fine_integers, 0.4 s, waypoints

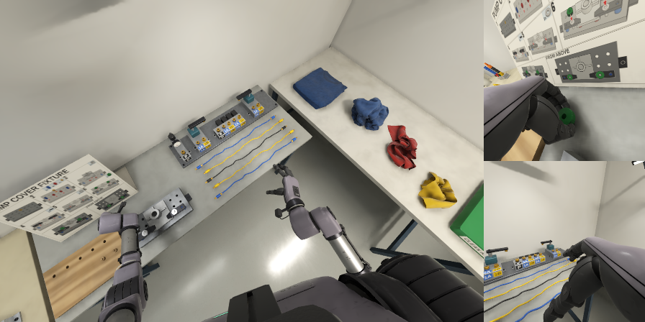R 342 -197 1090, 57 32 -75, 75 -57 33, 96, tips 15 -12 123, 26 105 124, 5 106 125, -16 106 122, -40 102 103. L 433 581 871, 0 0 -100, -42 -91 0, 28, tips 15 -24 124, 22 -67 125, 5 -68 125, -11 -40 63, -27 -37 57. Base. Camera 213 -17 1765, 35 -11 -93, -30 -95 0
34161,-19657,109037,25551,14495,11003,9600,1501,-1206,12306,2592,10542,12444,500,10633,12532,-1610,10618,12174,-3972,10202,10319,43268,58050,87051,-30660,6815,-72,2840,1491,-2388,12391,2226,-6694,12495,500,-6763,12513,-1137,-4018,6339,-2707,-3749,5685,0,0,0

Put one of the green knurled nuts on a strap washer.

34164,-19652,109039,25551,14495,11003,9600,1499,-1201,12307,2592,10539,12445,500,10631,12533,-1610,10615,12175,-3972,10200,10320,41006,55472,90748,-30816,5964,27,1340,1594,-3800,12086,2126,-5895,12295,500,-5778,12134,-1141,-4072,5865,-2709,-3750,5391,-3,1,0
